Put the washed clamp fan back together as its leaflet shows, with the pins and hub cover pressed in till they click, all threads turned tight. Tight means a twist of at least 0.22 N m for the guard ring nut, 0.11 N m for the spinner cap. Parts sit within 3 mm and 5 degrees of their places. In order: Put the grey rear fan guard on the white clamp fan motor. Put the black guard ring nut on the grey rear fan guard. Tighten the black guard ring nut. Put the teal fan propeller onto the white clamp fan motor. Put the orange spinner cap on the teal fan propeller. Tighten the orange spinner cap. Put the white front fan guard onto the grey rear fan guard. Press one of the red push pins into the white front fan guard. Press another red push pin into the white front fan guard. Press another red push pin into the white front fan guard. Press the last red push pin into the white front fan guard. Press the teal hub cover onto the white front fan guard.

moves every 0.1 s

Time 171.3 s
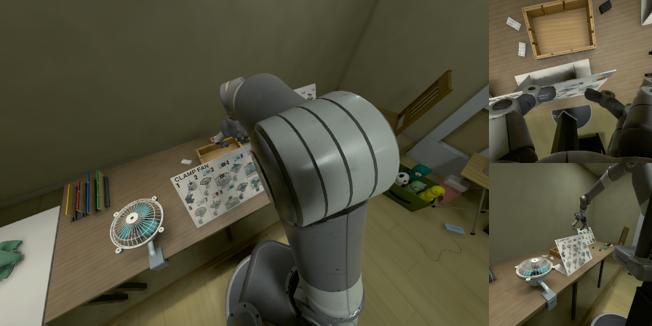C553 R488635379493597522596501527049t500463658i530625657m500535660r470618662e514532271

Rr500503497 B557498460
Rr500503497 B551498463
Rr500503497 B542498470
B530499479
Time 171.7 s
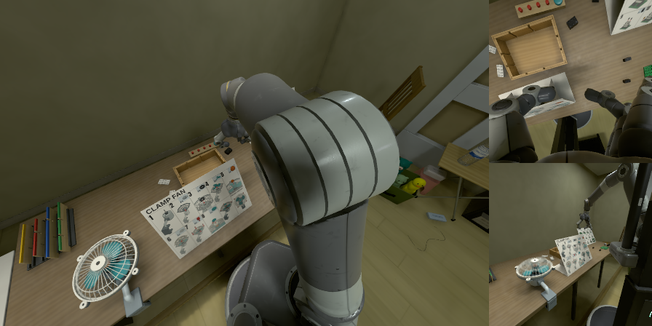C553 R488635379492597522596502527049t500463658i530625657m500535660r470616665e515532272

R498499497r500505496 B517499489
Rr500506495 B506499498
B500499509
Rr500505496 B500499520
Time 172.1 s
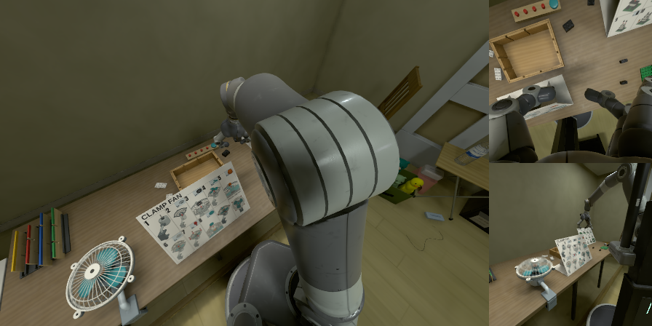C552 R488635379492597522596502527049t500463658i530625657m500535660r470619662e516532275

Rr500505496 B501499530
R499500500r500505496 B501499539
Rr500503497 B501499547
B502499554
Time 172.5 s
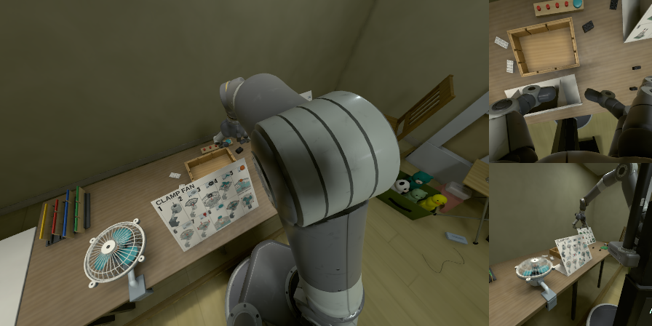C552 R488635379492597522596501527049t500463658i530625657m500535660r470623658e517532275

R499500500 B502499561
B502499567
B502499571
B503500575
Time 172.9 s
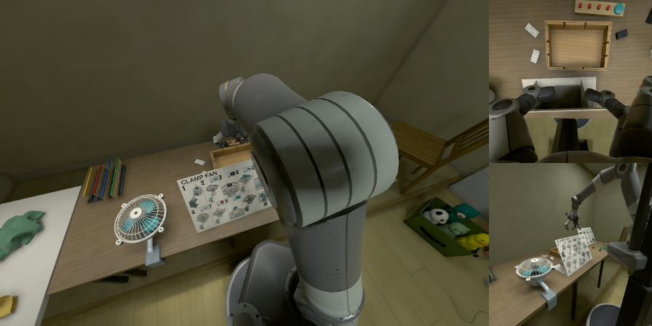C552 R487635379493597522596501527049t500463658i530625657m500535660r470624657e517532275

B503500578
R500500500 B503500579
B503500579
B503500578
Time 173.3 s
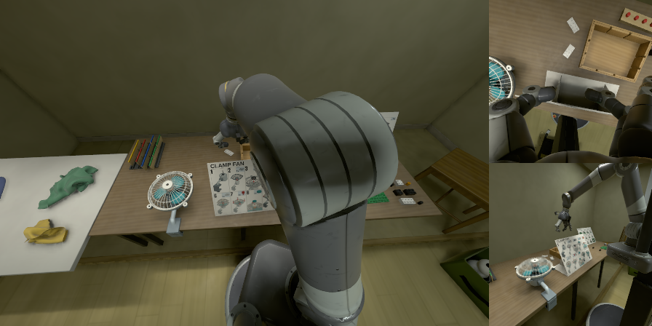C553 R487635379493597522596501527049t500463658i530625657m500535660r470624657e517532275

B502500574
B502500570
B503499565
R501500500 B503499559
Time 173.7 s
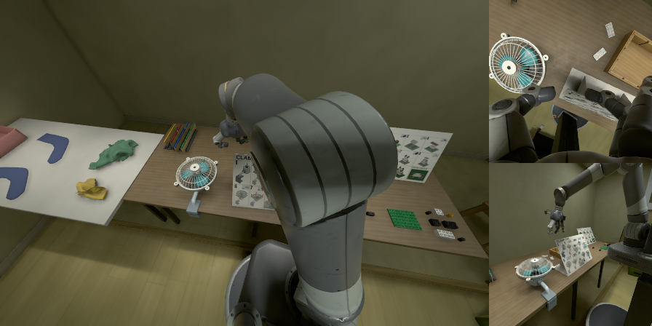C552 R487635379493597522596501527049t500463658i530625657m500535660r470624657e516532275

R501500501500500500500 B502499552
R501500500 B502499544
B501499535
B501499526
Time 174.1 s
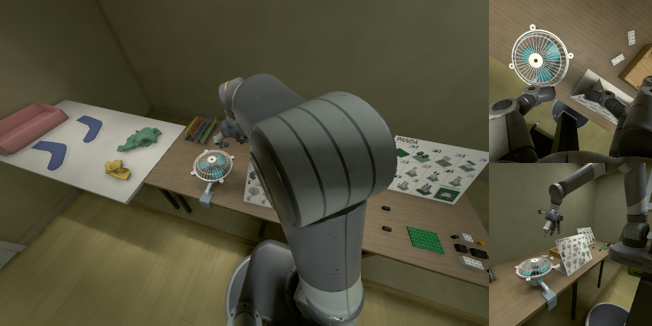C553 R487635379493597522596501527049t500463658i530625657m500535660r470624657e516532274

R501499500 B501499516
R502500501
R502500501
hold
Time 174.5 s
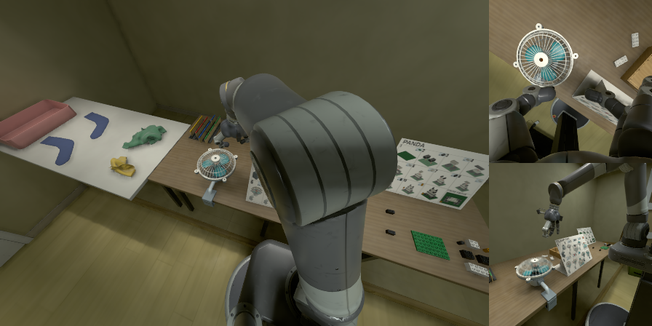C553 R488635379493597522596501527049t500463658i530625657m500535660r470624657e515532274

hold
hold
R508504507501497498500t500508500m500492499 B500500500
R516508514502493497500t500512500m500488499
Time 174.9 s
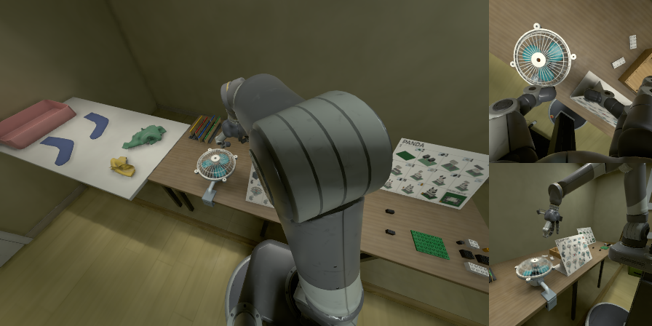C552 R490636381494597523595499530042t500466658i530625657m500531660r470624657e515533275

R524512522502490496500m500489500
R530513527503488494500t500505500m500495500
R534515530503486493500t500503500m500497500
R535516531503485492500
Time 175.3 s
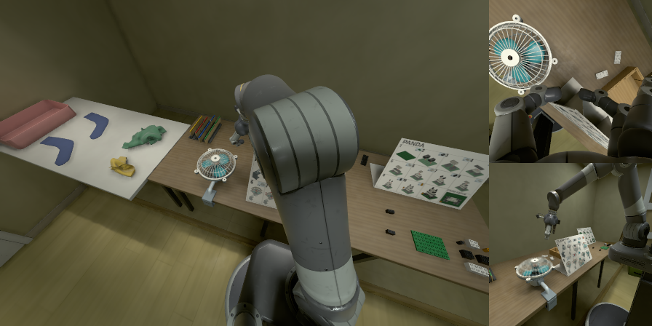C552 R504642393498597525587489548026t500473658i530625657m500523660r470624657e515536284

R535517532503485492500t500502500
R535517531503484492500t500501498i500499501m500495498r500499501
R535516530502484492500t500501500i500499500m500500501r500501500
R536516529502485491500t500501500m500501500
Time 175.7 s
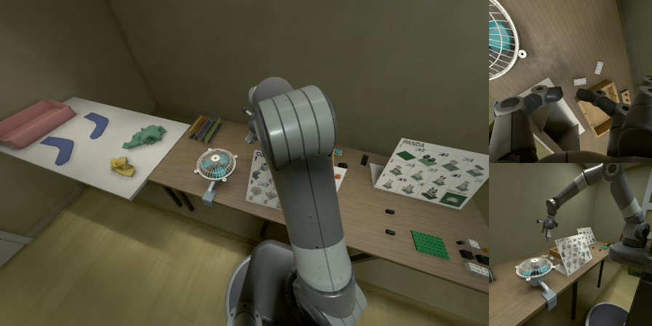C553 R519650407504596528570477568022t500475657i530623659m500521660r470625657e517542296

R536516529502485491500i500501499m500502501
R535516527501485491500i500503497
R537515526500485491500i500503497
R537516524500484491500i500505496
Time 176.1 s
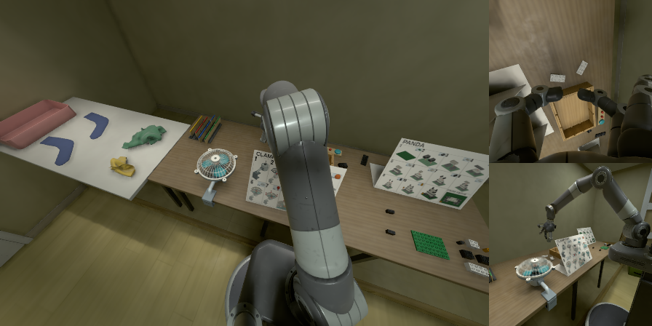C553 R533656418510595530551470580023t500475658i530620661m500522660r470624658e522549308

R537516523500484491500
R537515522500485491500i500505496
R538515521499485491500i500504496
R539516519499485491500i500502498
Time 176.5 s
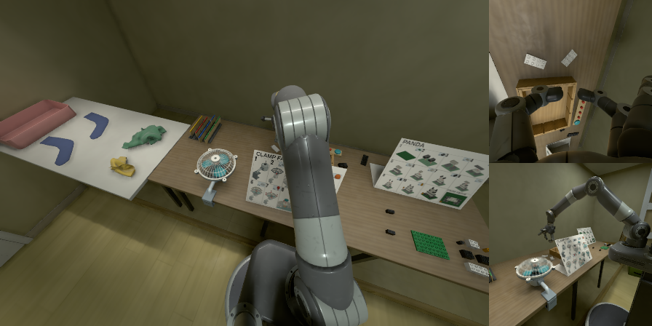C553 R550663428516594531525466591023t500475658i530624658m500522660r470624658e529557318

R539516518498485491500
R540515517498485490500
R540516515498485490500
R541516514497486491500
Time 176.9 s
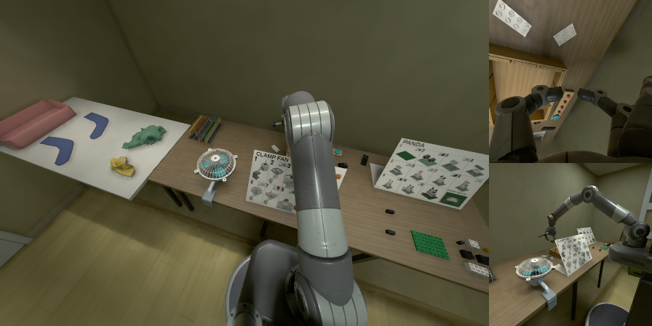C553 R568671436522592532498468595023t500475658i530625656m500522660r470624658e537565326

R541515513496486491500
R542515513496485491500
R541516512496485491500
R542516511496486490500
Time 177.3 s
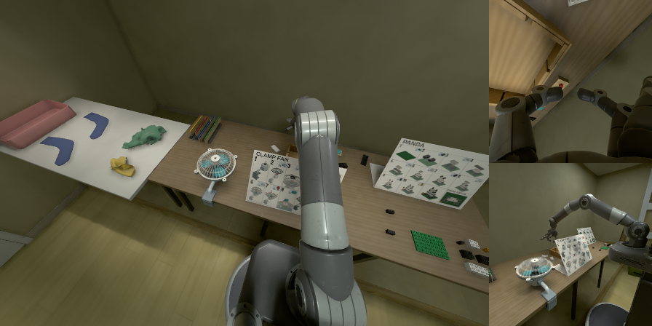C553 R589679442528591530470478593023t500475658i530625656m500522660r470624658e547575333

R542515511496486490500
R541515511495485491500
R541516511494485491500
R540518511495486491500
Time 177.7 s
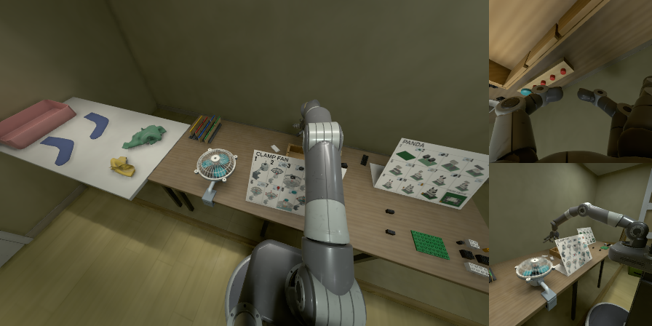C553 R608686447534589529447493584023t500475658i530625656m500522660r470624658e557588338

R532525510496489493500
R523531507497492495500
R513530504498495497500
R504522501
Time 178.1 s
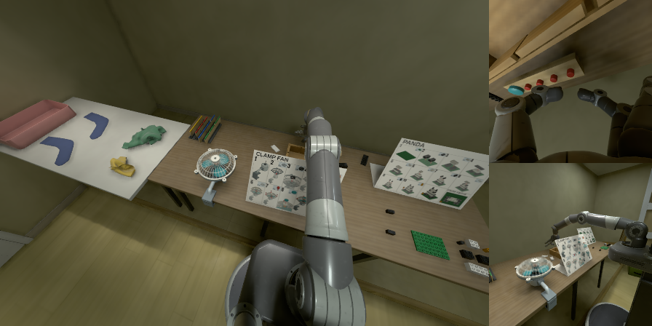C553 R616698450537589528438501578023t500475658i530625656m500522660r470624658e564604341

R500511500
hold
hold
hold
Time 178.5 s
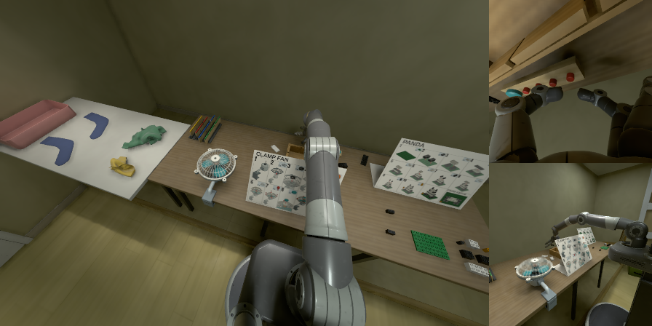C553 R616700450537588529438500578023t500475658i530625656m500522660r470624658e564605341

R500507500
R500514499501500500500
R500516499
R499512500t500504500m500496500
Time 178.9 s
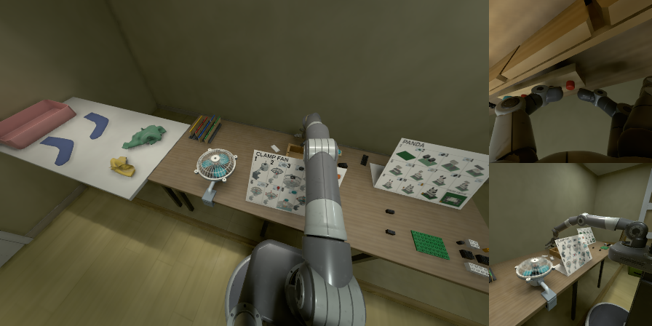C553 R616705450537588529438500579023t500475658i530625656m500522660r470624658e564608341

R499507500t500505500m500495500
R500503500m500495500
Rt500504500m500495500
Rt500503500m500495500
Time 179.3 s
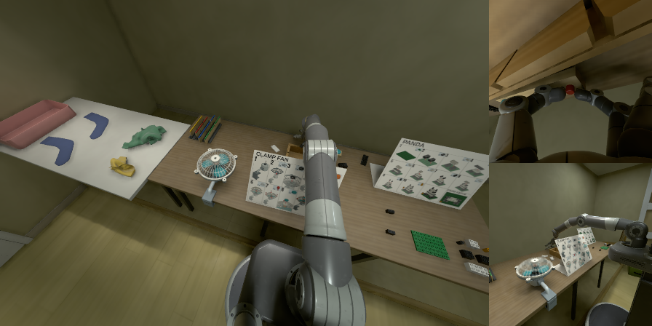C553 R616707450537588530438499578013t500480658i530625656m500516660r470624658e564609342

Rt500503500m500495500
Rt500501498i500498501m500496497r500500499
R500498500t500506495i500494505m500488492r500497503
R500488500t500511492i500493506m500481487r500494505
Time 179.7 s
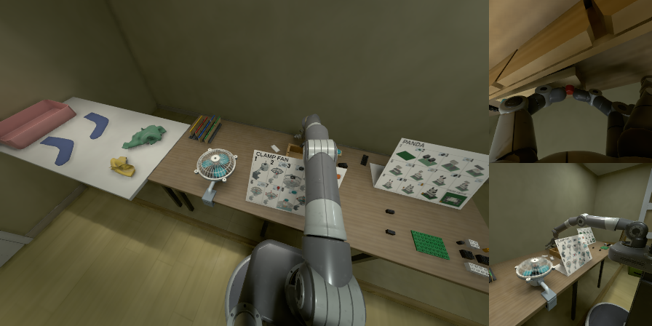C553 R616706450537588530438500578009t500481657i530621659m500514659r470621661e564609341

R500475500t500512493i500492506m500481488r500492506
R498461499500498500500t500513493i500492506m500480488r500492506
R494454496499496500500i500492506m500479488r500492506
R486451491499495500500i500492505r500492505
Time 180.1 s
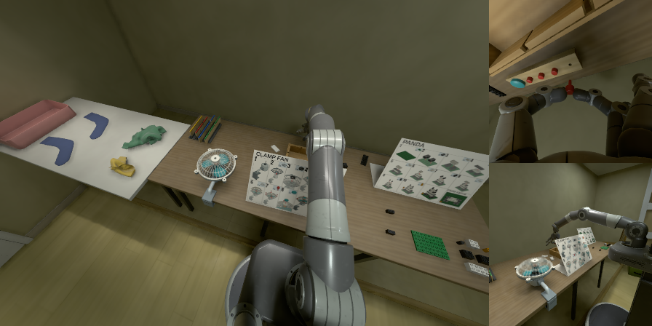C553 R614688449536588531435500576008t500482657i530612667m500514659r470611668e563596339

R478454485499494500500i500492505r500492505e484447485
R469462480499493501500i500492505r500494504e480447481
R462470477499492501500i500492505r500493504e480450478
R459476475499492500500i500492504r500495503e481455476
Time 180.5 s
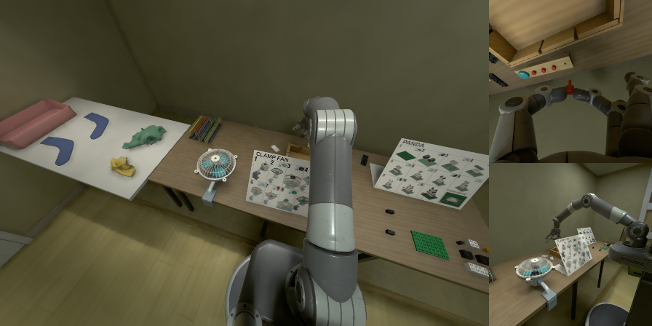C553 R600673440532588535426499568008t500482657i530602673m500514660r470603673e555572331

R457480473499492500500i500492504r500498501e481459474
R455482472499491501500i500494503r500498501
R456482473499491501500
R457482473499491500500
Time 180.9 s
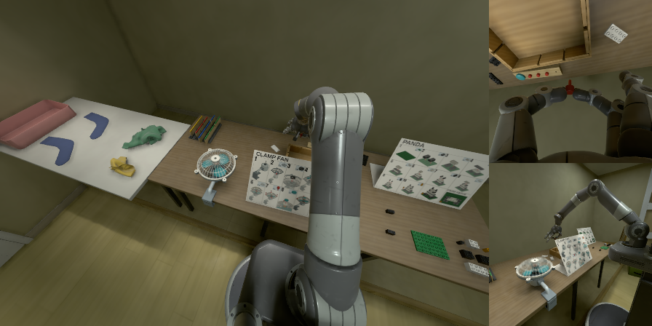C552 R581664428526588539418499557008t500482657i530595676m500514660r470600674e547555319

R456482473499491500500
R456482473499490500500
R456482473499490500500
R456483473499490500500
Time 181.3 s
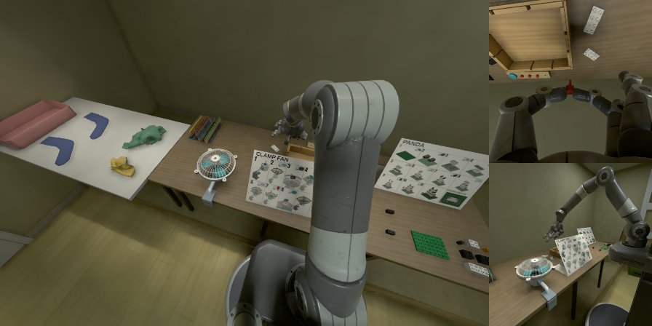C553 R561656416520588543410500543008t500482657i530595676m500514660r470600674e541543305

R456482473499489501500
R457482473499489501500
R457482474499489500500
R457482474499489500500
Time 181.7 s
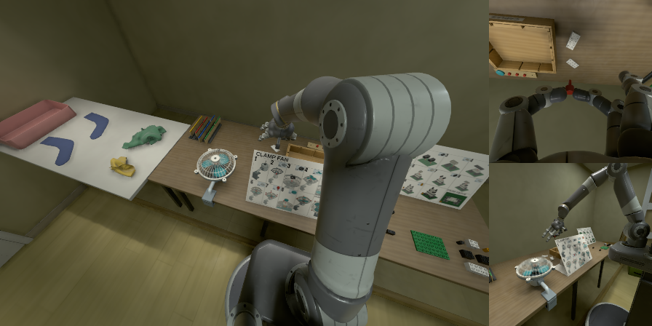C553 R541648404512588545404500527008t500482657i530595676m500514660r470600674e539534291

R455482474499488500500
R457482473499488500500
R457482473499487500500
R457482474499487501500
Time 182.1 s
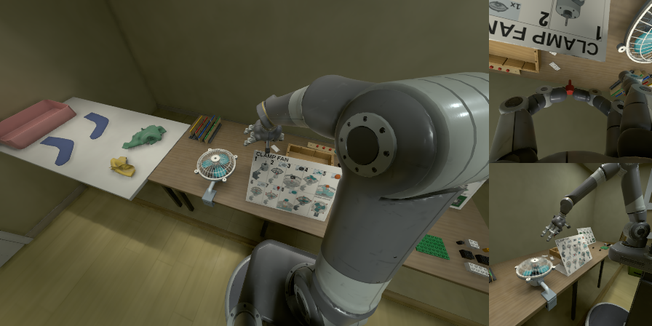C553 R522640391504588547400500508008t500482657i530595676m500514660r470600674e539528278

R456482474500487501500
R457482474500487500500
R457483473499487500500
R456487473499486500500
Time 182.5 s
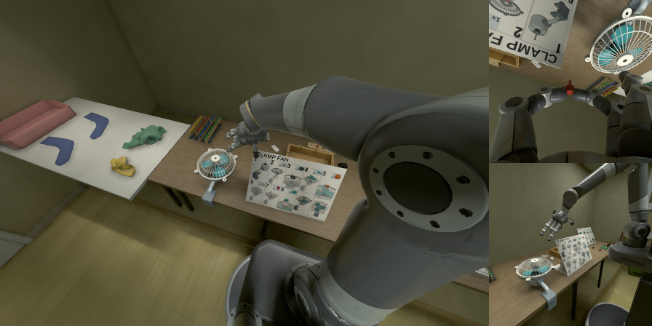C552 R505633381496588547400500491008t500482657i530595676m500514660r470600674e540525267

R455492473500485501500
R455500473500485501500
R456509474500486500500
R461523477500487500500
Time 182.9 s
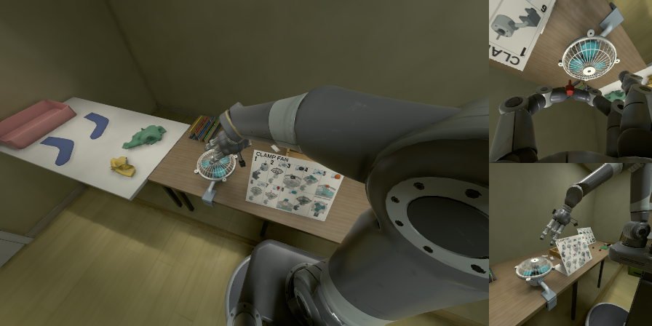C552 R483634367484588545406500466008t500482657i530595676m500514660r470600674e539524263

R467535481500489501500
R477544486499492501500
R485550490500494501500
R491551495500497501500
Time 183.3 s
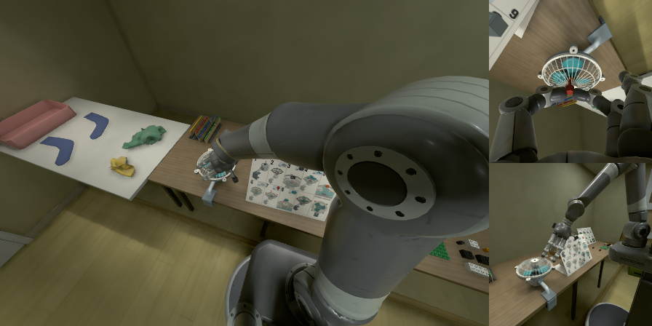C553 R473654361479588542410500456008t500482657i530595676m500514660r470600674e533527271

R496548497
R499538499
R501526499
R502513500
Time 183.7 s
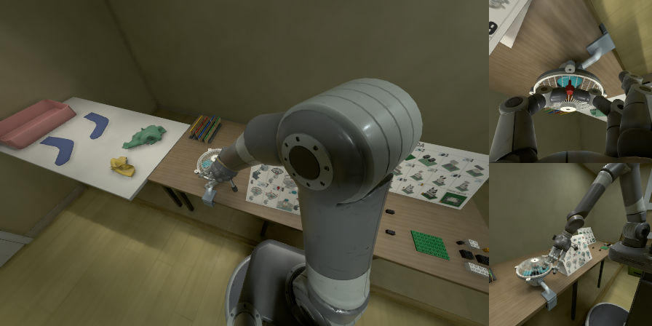C553 R473669361479588542410499456008t500482657i530595676m500514660r470600674e524531280

hold
hold
R500500500
R500500500
R500500500500499500500
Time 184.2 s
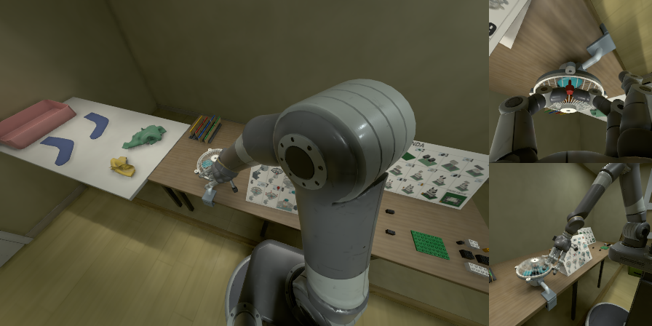C553 R473669361479588542410499456008t500482657i530595676m500514660r470600674e523532280

R500502500
R500504500
R500506500
R500506500
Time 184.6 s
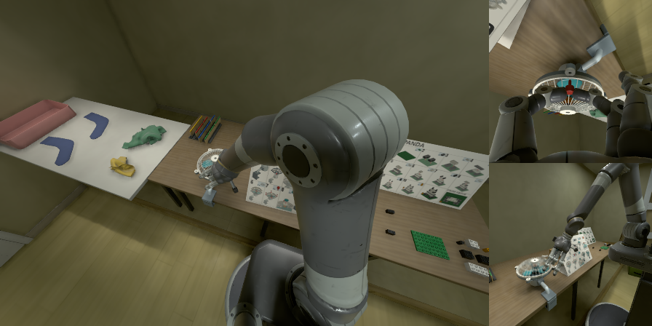C553 R473671361478588542411499455008t500482657i530595676m500514660r470600674e522533281

R500505499
R500505499
R501505500
R500506500
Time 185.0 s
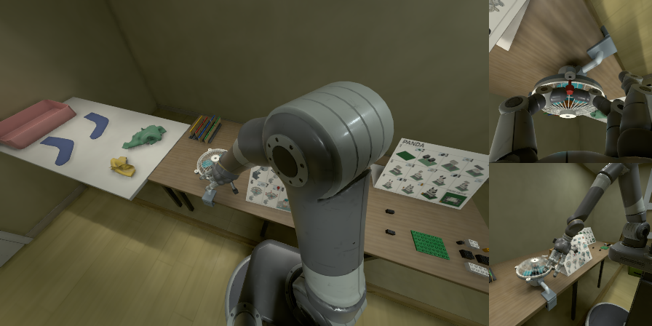C553 R473673361478588542411499455008t500482657i530595676m500514660r470600674e520533282

R500505500
R500505500
R500505499
R500506499
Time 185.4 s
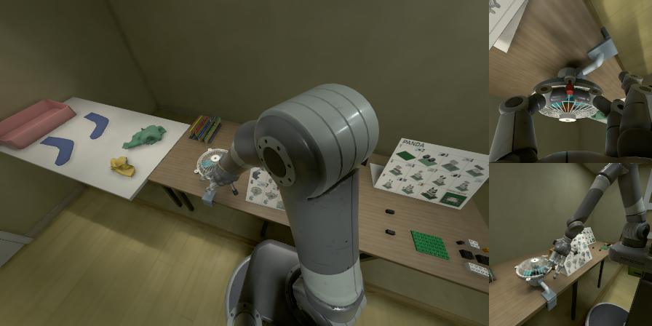C553 R472676361478588542411499455008t500482657i530595676m500514660r470600674e518534283

R501506500
R501506500
R501507500
R501507500
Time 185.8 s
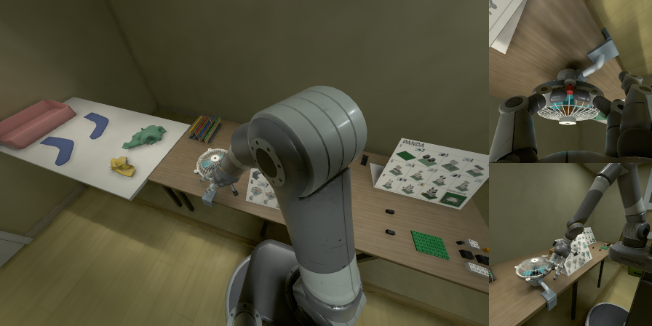C552 R472678361478588542411499455008t500482657i530595676m500514659r470600674e516535283

R501508499
R501510499500500499500
R501511499
R501509499
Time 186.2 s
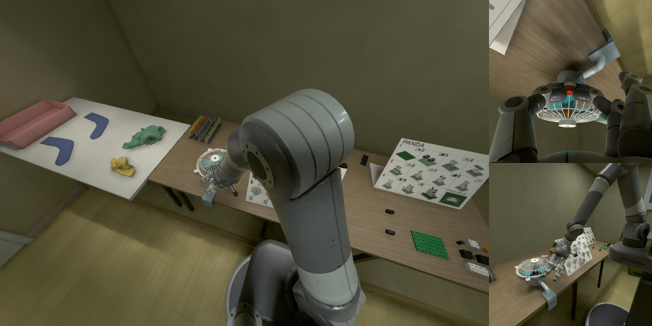C552 R472679361478588542411500455009t500482657i530595676m500514659r470600674e513536284

R500500500500500500500
hold
hold
hold
